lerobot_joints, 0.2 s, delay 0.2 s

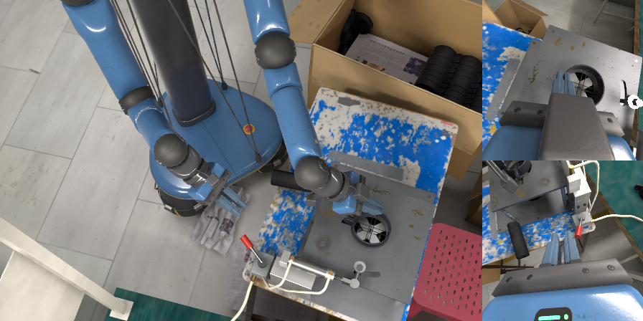R joints 0 13 112 20 -84 157, 615 -136 924, 62 35 -71, 49 -87 0, 12. L joints -17 53 37 -42 -75 70, 784 149 898, 45 54 -71, 74 -67 -4, 2. Torso joints 610. Camera 1080 -265 2092, -43 15 -89, 49 86 -9
{"right_j1.pos": -0.4, "right_j2.pos": 12.8, "right_j3.pos": 112.4, "right_j4.pos": 20.1, "right_j5.pos": -84.4, "right_j6.pos": 156.8, "right_grip.pos": 13, "left_j1.pos": -17.3, "left_j2.pos": 53.5, "left_j3.pos": 37.5, "left_j4.pos": -42.4, "left_j5.pos": -75.1, "left_j6.pos": 69.6, "left_grip.pos": 2, "t1.pos": 610.4}

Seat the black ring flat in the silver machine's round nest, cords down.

{"right_j1.pos": -0.4, "right_j2.pos": 12.8, "right_j3.pos": 112.4, "right_j4.pos": 20.1, "right_j5.pos": -84.4, "right_j6.pos": 156.8, "right_grip.pos": 13, "left_j1.pos": -17.3, "left_j2.pos": 54.8, "left_j3.pos": 33.3, "left_j4.pos": -43.1, "left_j5.pos": -73.4, "left_j6.pos": 72.1, "left_grip.pos": 0, "t1.pos": 610.4}
